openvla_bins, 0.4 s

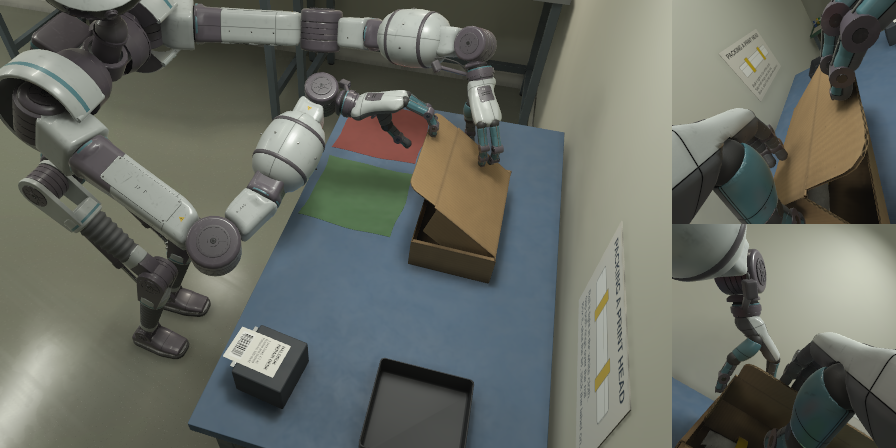R 200 -218 1380, 67 64 37, 67 -32 -67, 63, tips 21 17 153, 30 100 155, 6 100 155. L 355 -187 1426, 7 76 65, -21 -62 75, 72, tips 21 -11 154, 30 -104 155, 6 -104 154. Base. Camera 1939, 0 -68 -74

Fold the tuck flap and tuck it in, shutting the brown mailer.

126 136 137 127 132 124 133 128 128 128 128 128 128 128 128 127 128 128 128 128 128 128 160 128 128 128 128 127 128 128 128 128 128 128 128
